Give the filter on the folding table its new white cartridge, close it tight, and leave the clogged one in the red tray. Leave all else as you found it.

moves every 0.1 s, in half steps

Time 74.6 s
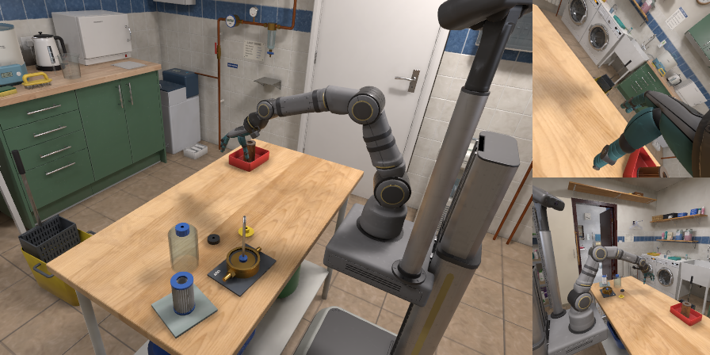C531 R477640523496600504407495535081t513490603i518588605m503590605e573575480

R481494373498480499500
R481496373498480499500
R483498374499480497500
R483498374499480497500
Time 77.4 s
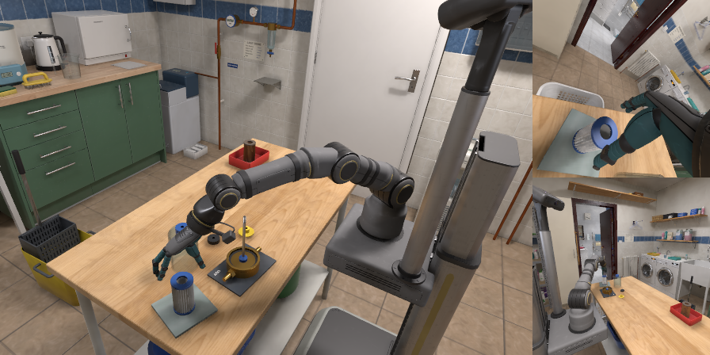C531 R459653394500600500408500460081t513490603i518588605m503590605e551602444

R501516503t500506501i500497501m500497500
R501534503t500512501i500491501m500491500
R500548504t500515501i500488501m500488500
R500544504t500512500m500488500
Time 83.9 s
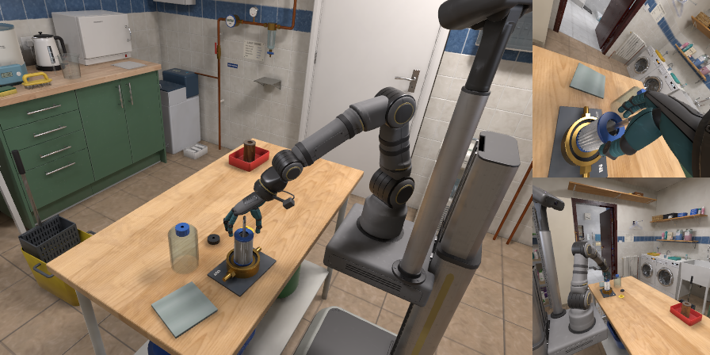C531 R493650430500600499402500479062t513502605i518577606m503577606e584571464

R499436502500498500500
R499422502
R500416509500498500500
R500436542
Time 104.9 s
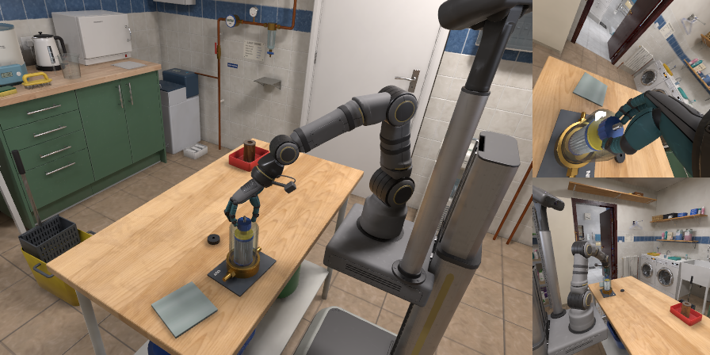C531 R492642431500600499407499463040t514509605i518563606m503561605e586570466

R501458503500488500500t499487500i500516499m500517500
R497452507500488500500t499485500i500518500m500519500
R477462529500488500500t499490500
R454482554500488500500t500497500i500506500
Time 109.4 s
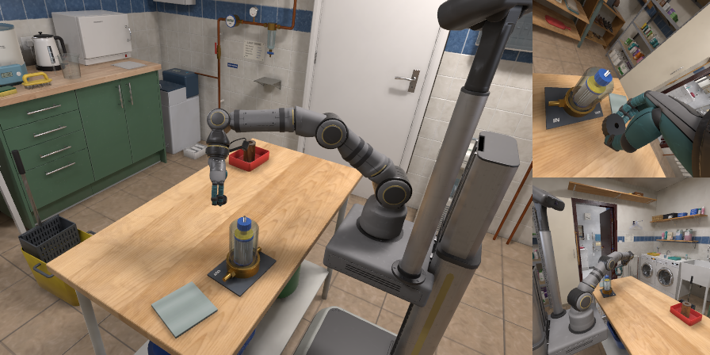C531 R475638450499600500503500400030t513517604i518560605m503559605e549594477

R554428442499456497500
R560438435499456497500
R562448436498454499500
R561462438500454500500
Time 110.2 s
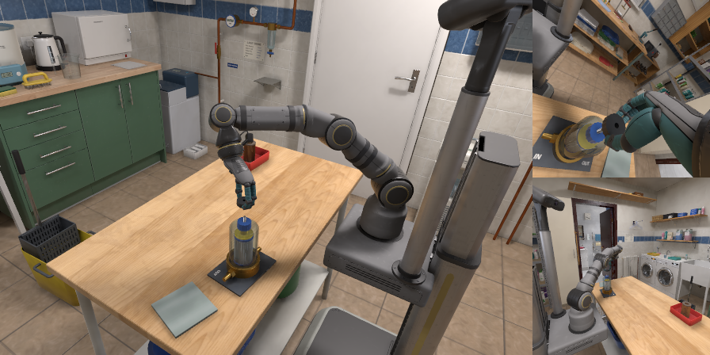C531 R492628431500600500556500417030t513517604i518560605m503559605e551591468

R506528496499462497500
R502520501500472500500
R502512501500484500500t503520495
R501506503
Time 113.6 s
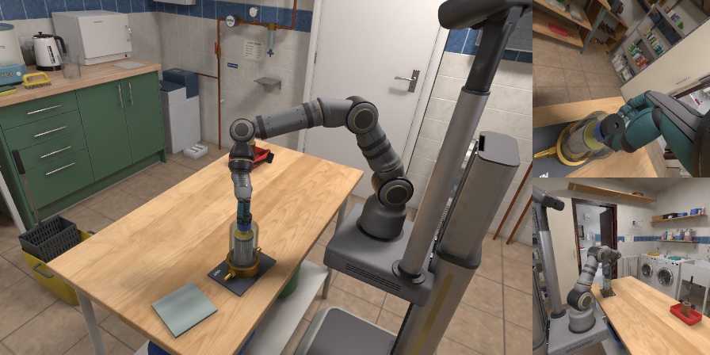C531 R492638430500600500493500400030t513516604i518560606m503558605e564579471

R500500504500630500500
R502500505500626500500i500489498
R503500504502622501500
R503500504500612500500
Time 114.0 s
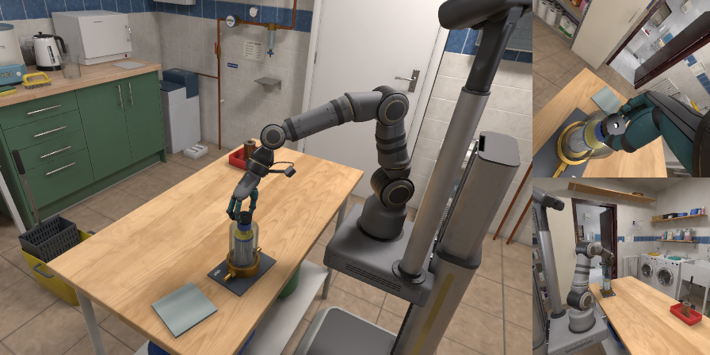C531 R492638431501600501424501434030t513517604i518561606m503559605e582571469

R504500502499602502500
R502500501499594502500
R502500501500594500500
R502500501500596500500
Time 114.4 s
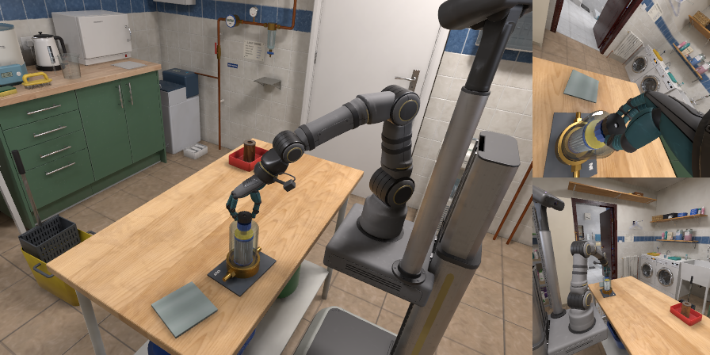C531 R493638431501600499401501489030t513517604i518561606m503559605e588570467

R500500500502604501500
R500500500502614501500
R500500500502624501500
R500500500502630501500
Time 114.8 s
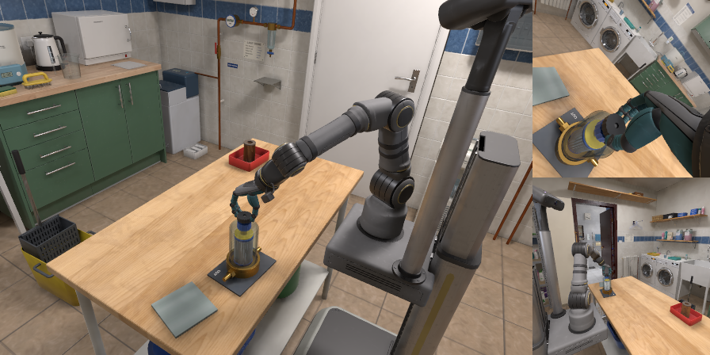C531 R493638431501600499417501556030t513516604i518560606m503559605e582572460

R500500500502630501500
R501500498503630499500
R501500498503630499500
R501500498503630499500
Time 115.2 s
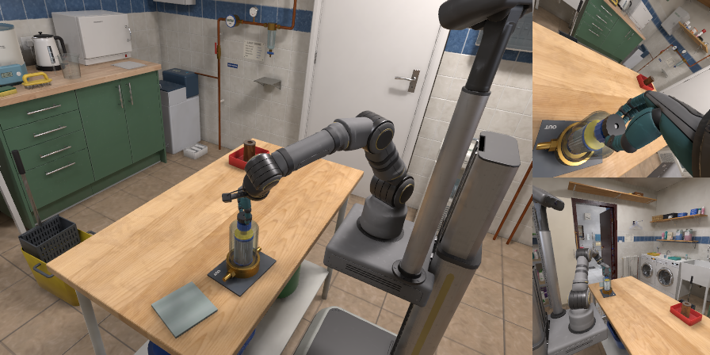C531 R493638431500600499474501597030t512516604i518560606m503558605e568582448

R501500498502608501500
R500500500500566500500
hold
Rt505515497
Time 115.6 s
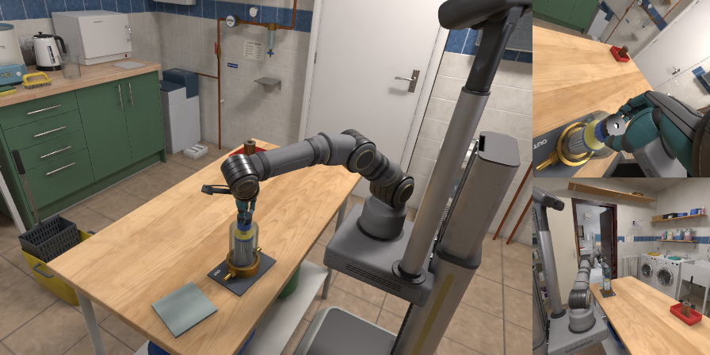C531 R493638431499600500523500597030t512516604i518560606m503559605e558593443

hold
hold
R497500501501496498500t503508499i499494499m500498500
R496500500500494500500t500501500i500499500m500499500
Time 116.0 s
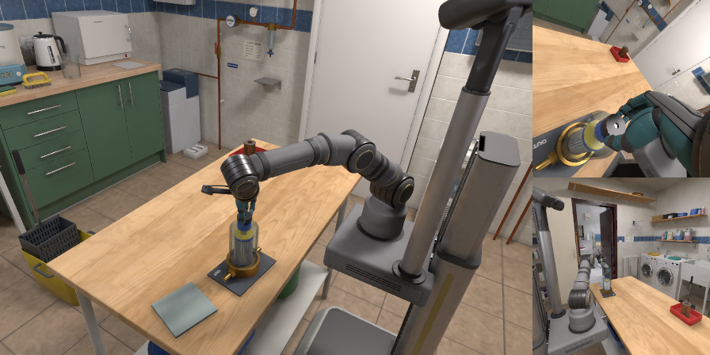C531 R493638431500600500522500598031t512516604i518561606m503559606e558593443

R496500500500490500500t500499500i500501500m500501500
R497500501500482500500t500498500i500501500m500502500
R497500501500448500500t500498500i500502500m500502500
R497500501498408499500t500497500i500502500m500502500
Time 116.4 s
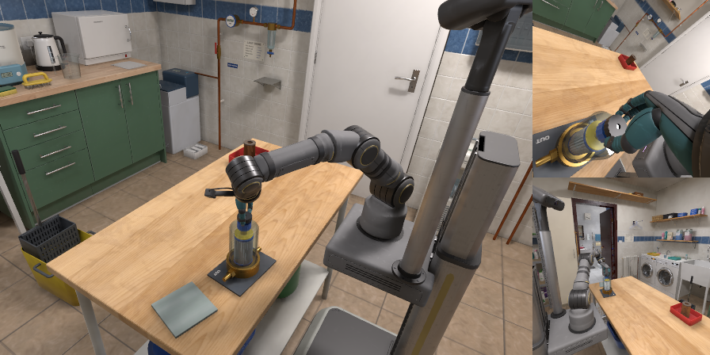C531 R492639431500600500502500600036t512514605i518563606m502563606e561590444

R500498500498380499500t500494500i500508499m501507499
R502498501500370500500t501496500i500506499m501507499
R502498501500370500500t501498500i500503500m501505500
R502498501500370500500
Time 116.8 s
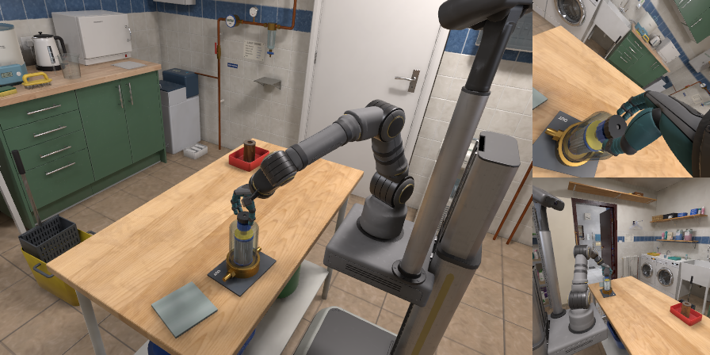C531 R492639430501600500438500578046t512510605i518569605m503569605e575576454

R502498501500370500500i500499500
R504498502499372502500m500499500
R504498502497382501500
R501496503497396501500
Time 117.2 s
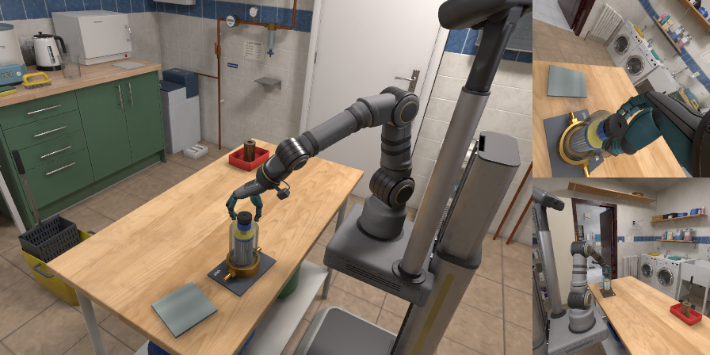C531 R493639430501600500400501502046t513510605i518568605m503568606e586570464

R498496504500404500500
R496498505500408500500
R496498503497408501500
R496496503497400501500
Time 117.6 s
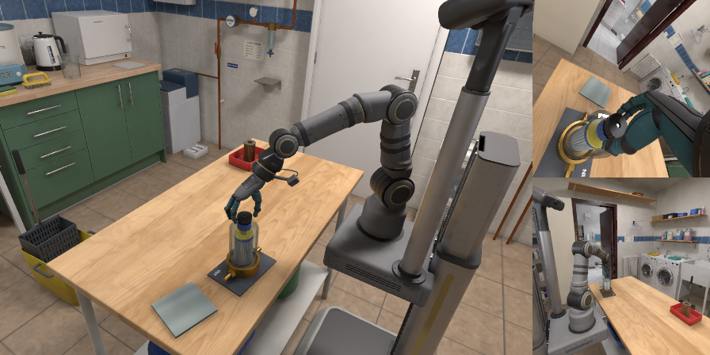C531 R493639431500600501415501447045t513510605i518568605m503568606e586570468

R497496501496388498500
R497496501496376498500e421528509
R498498499496370498500
R498498499496368500500
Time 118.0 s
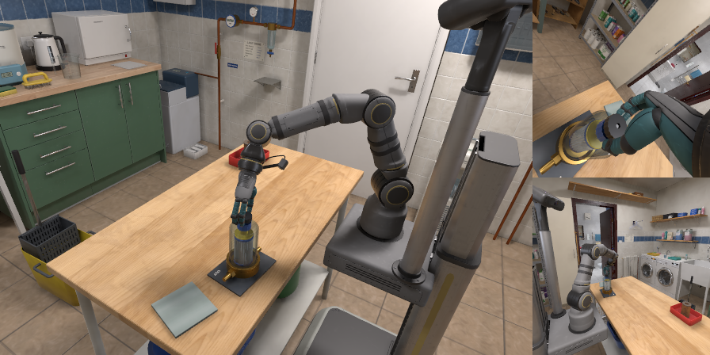C531 R493639430500600501475501403045t513510605i518568605m503568606e574574470

R499498502496368498500
R498498504498368499500
R500498504499368497500
R501500503499390497500
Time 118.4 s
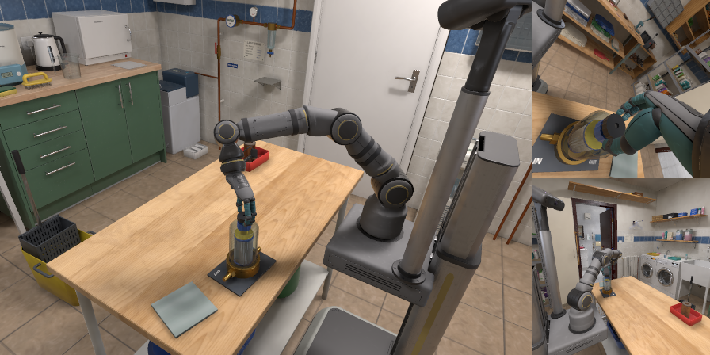C531 R492638430499600500554501416045t513510605i518568605m503568606e555587469

R502500505499434497500
R503500504
hold
hold
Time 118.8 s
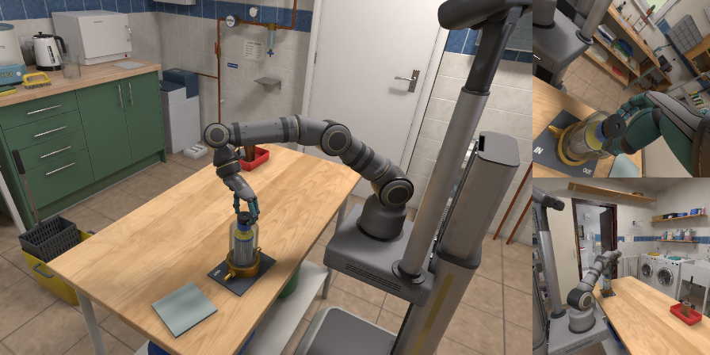C531 R493638431500600500569500427045t513510605i518568605m503568606e548595467

hold
hold
R501498503500502500500t500502500i500498500m500497500
R501498503500506500500t500508500i500495500m500495500
R501498503500510500500t500510500m500495500
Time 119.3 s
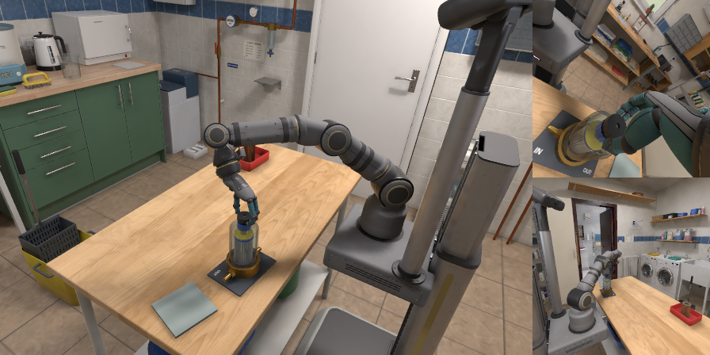C531 R493638430500600500568500426041t513512605i518566605m503566606e548595467

R501498503500510500500t500505500i500495500m500494500
R501500503500510500500t500501500i500495500m500494500
R499500502500518500500t501502500i500498500m500499500
R501498503500552500500t501508498i499496499m500499499
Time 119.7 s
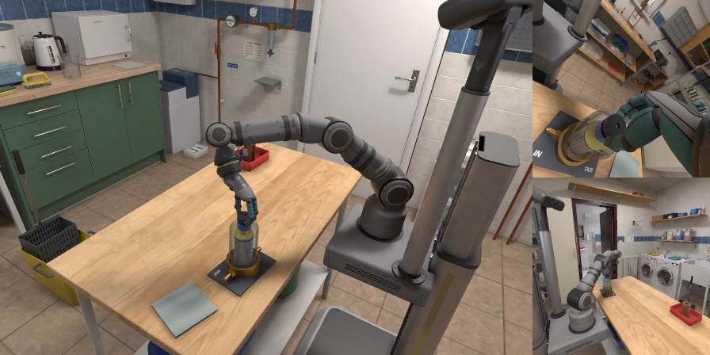C531 R493639430500600500562500421034t512515605i518562606m503561606e550593468

R501498503500590500500t501514497i499494498m500498498
R503498504500618500500t502515497i499492498m500496498
R502498501499628502500i500491498m500495499
R502498501499630502500
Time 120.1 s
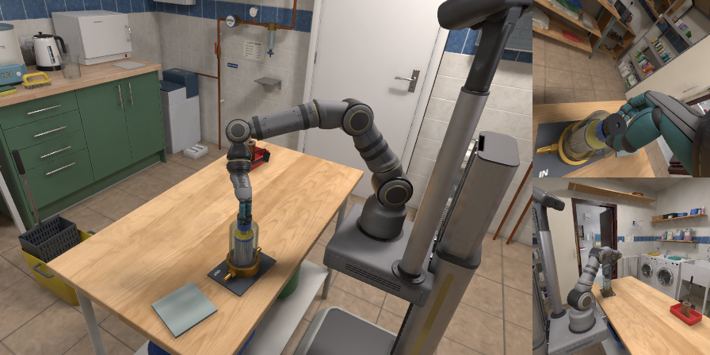C531 R492639431500600501503501400031t511518604i518562605m503561605e564579471

R502498501499630502500m500496499
R502498501500626500500t503514497
R502498501500620500500
R502498501500610500500
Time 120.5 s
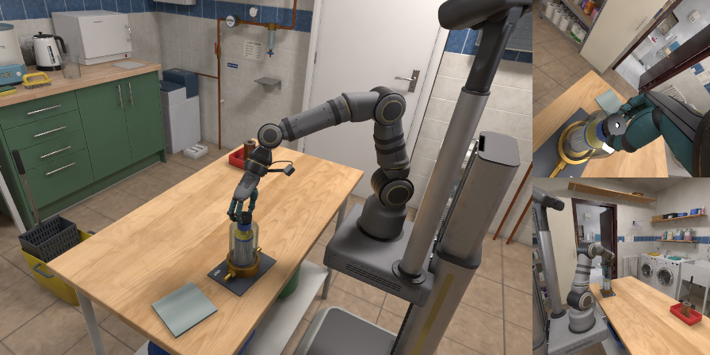C531 R493639431501600501431501428031t511518604i518562605m503561605e582571469

R501498498499602502500
R501498498499596502500
R501498498499594502500
R499498497501596503500
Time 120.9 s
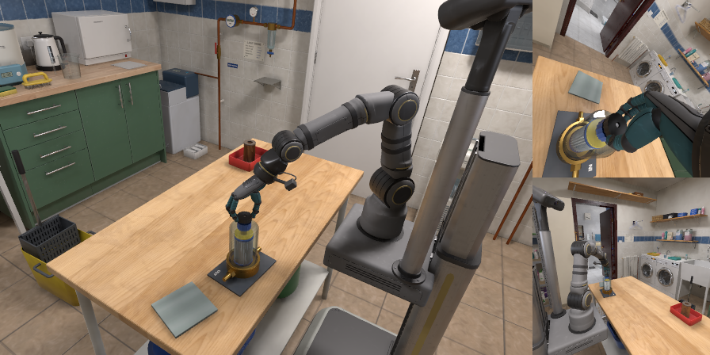C531 R493639431501600500403501474031t511518604i518562605m503561605e587570467

R498498499501604503500
R498498499501616503500
R496498498502624501500t505513497
R496498500502628501500e435538427
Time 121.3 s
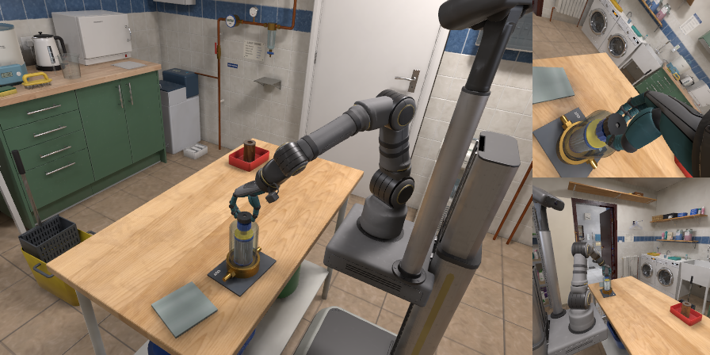C531 R493639431501600499412501548031t511518604i518562605m503561605e582572460

R496498500502630501500
R497498501504630502500
R497498501502630501500
R497498501503630499500
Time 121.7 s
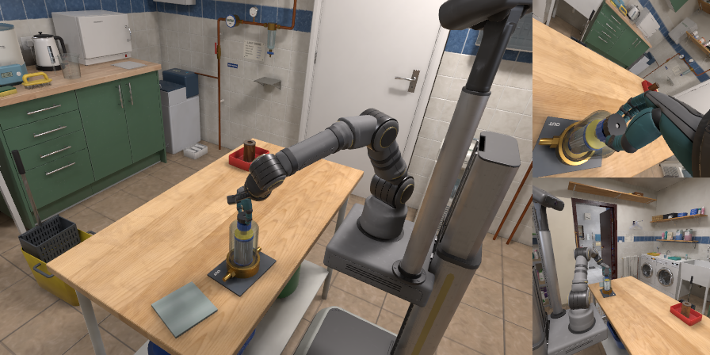C531 R493639431500600499474501597031t511517604i518561605m503560605e569582447

R497498501503610499500
R499498502503566499500
R499498502500526500500
hold
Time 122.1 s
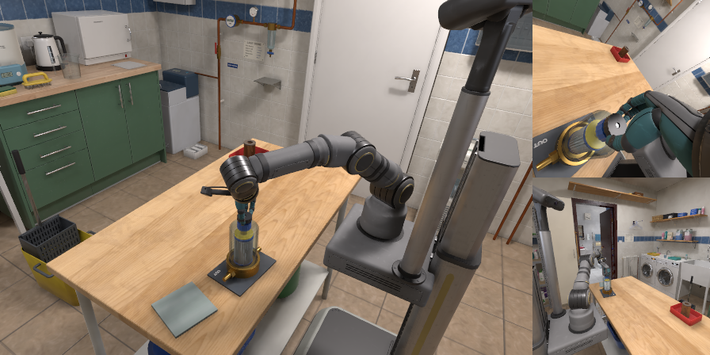C531 R493639430500600500523500597031t511518604i518562605m503561605e558594442

hold
R499500502
hold
hold
hold
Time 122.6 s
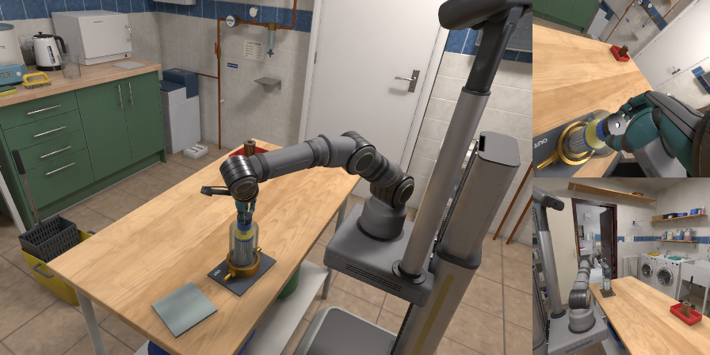C531 R493639430500600500523500597031t512518604i518562605m503561605e558594442

R498498504500496500500t505513498i499492499m501497500
R498498504500494500500t502506500i499496500m500499500
R498498504500490500500t500499500i500501500m500501500
R498498504500482500500
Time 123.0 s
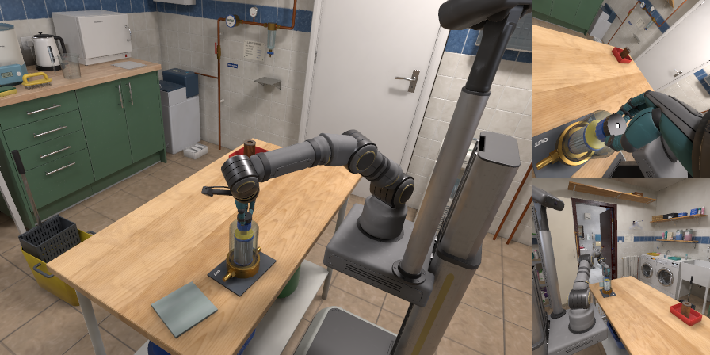C531 R493639430500600500520500598032t512517605i518562605m503561605e559593442

R498498504500448500500t500499500i501502500m500502500
R499498502500408500500t500499500i500502500m500502500
R501498503500380500500t500497500i500504500m500504500
R502498501500372500500t500495500m500505500
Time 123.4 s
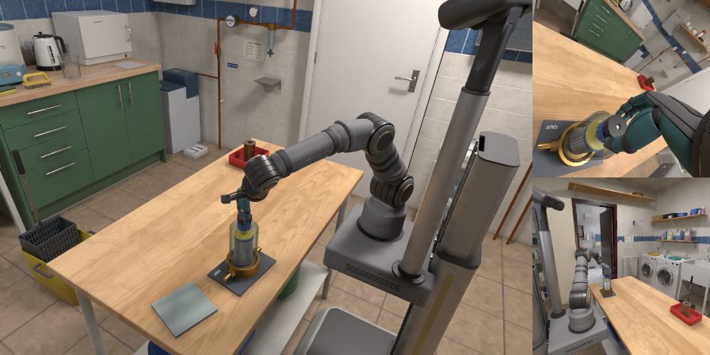C531 R492639431500600500474500597038t512514604i518565605m503564605e569582447

R502498501500370500500t501495500i500503500
R502498501499370502500t501497500m501502500
R502498501499368502500t501499500
R504498502500372500500t500501500
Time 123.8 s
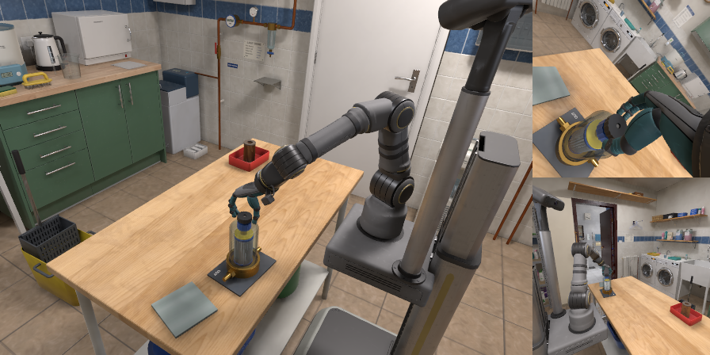C531 R493639430501600500407501538045t513510604i518568605m504568605e582572459

R502498501500382500500
R501496503497396501500
R498496504497404501500
R497498505497408501500
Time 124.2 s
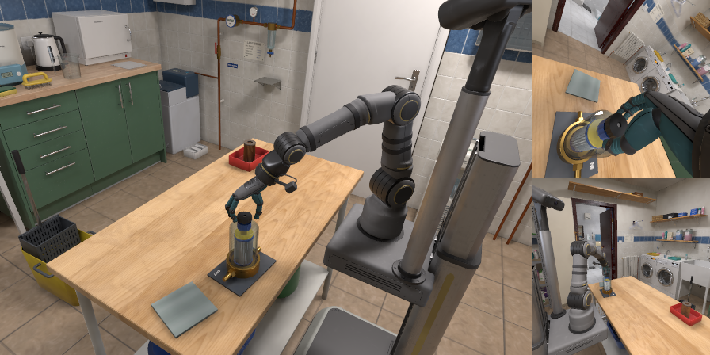C531 R493639430501600501404501473045t513511604i518568605m504568605e588570466

R496498503500408500500
R496498503498402499500
R497496501498388499500
R497496501496376500500
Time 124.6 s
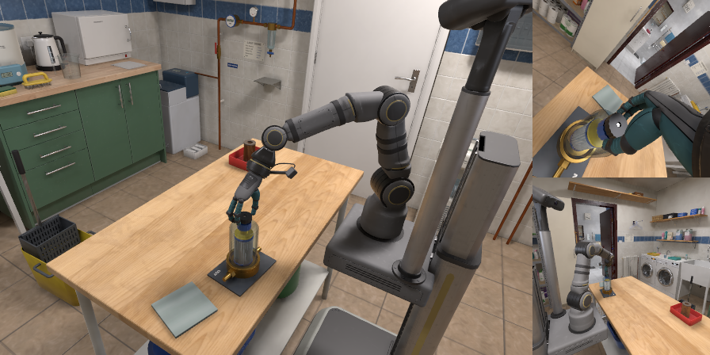C531 R493639431501600502431502428044t513511605i518568605m504568605e582571469

R498496499496370500500
R499498502496368498500
R499498502496368498500
R498498504497368496500
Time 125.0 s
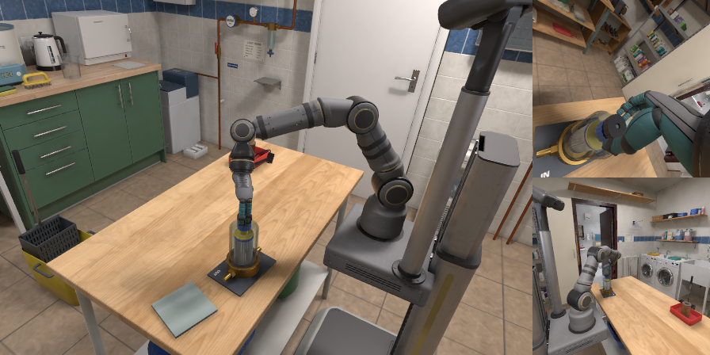C531 R493639430499600501516501401044t513511605i518568605m504568605e565579471

R499498502499370497500
R501500503499390497500
R503502504499434497500
hold
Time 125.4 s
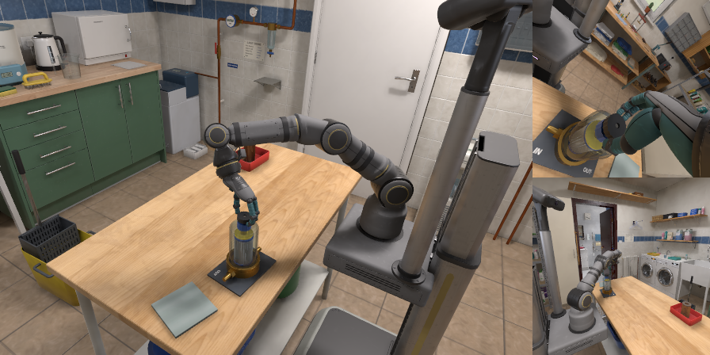C531 R493639431500600500568500427044t513511605i518568605m504568605e549594467

R502498505500494500500
R501498503
hold
hold
hold
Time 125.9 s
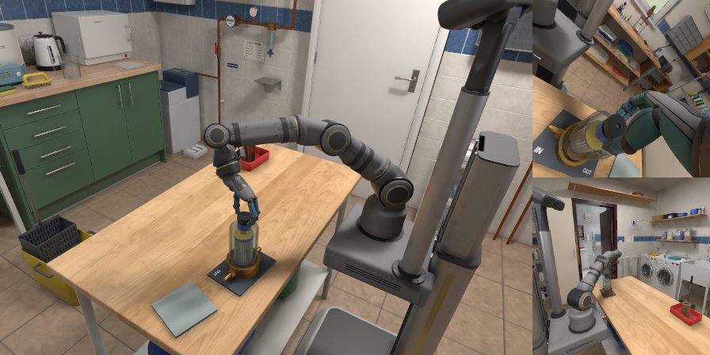C531 R493639431500600500569500428044t513511605i518568605m504568605e548595467

hold
R502498501
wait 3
R501498503500504500500t500502500i499498500m500498500
R501498503500508500500t500505500i499495500m500495500
R501498503500510500500
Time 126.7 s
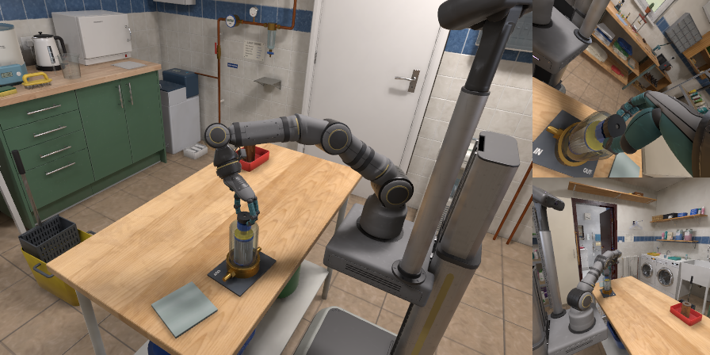C531 R493639431500600500567500426039t513513605i517565605m504565605e549594467

R501498503500510500500t500505500i500495500m500495500e508490497
R499498502500510500500t500504500i500495500m500495500
R500498500500518500500t500504500i500498500m499500500
R501498503500552500500t500504499i500498499m500499499
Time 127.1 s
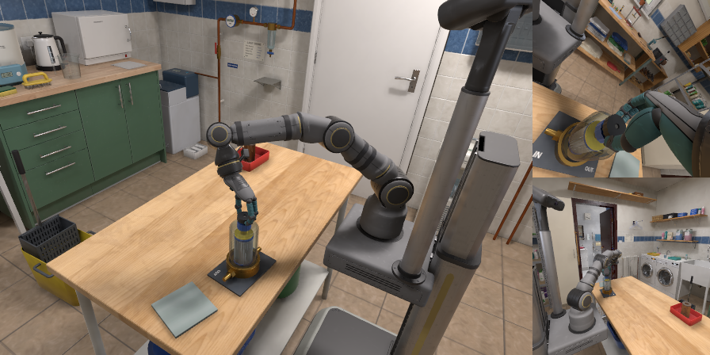C531 R493639430500600500560500420034t513515605i518562605m503562605e550593467

R501500503500590500500t501510498i500495499m500498499
R504498502500618500500t502514497i500492498m500496499
R504498502500628500500t503513498
R502498501499630502500t503514497i500491498m500496499
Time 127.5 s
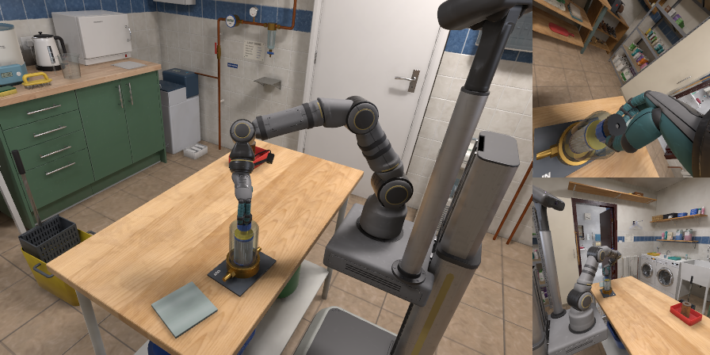C531 R493639430500600501503501400032t511517604i518561605m503561605e565579470

R502498501499628502500
R502498501499626502500
R504498502500622500500t504513497
R504498502500612500500
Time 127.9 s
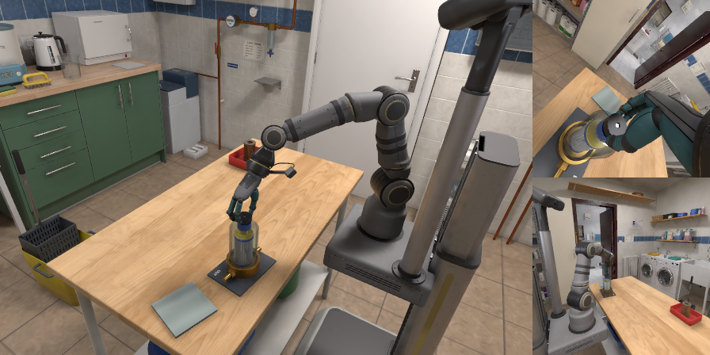C531 R493639431501600501424501434031t511518604i519562605m503561605e582571469

R503498499499602502500
R503498499499594502500
R501498498499594502500
R501498498500596500500
